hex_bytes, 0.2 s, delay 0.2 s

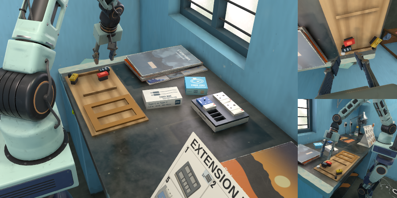R -190 604 1158, -21 90 38, -87 0 -49, 56. Base. Camera 705, 0 58 82, 100 0 0

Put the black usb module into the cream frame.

80B804824800800800978800800800
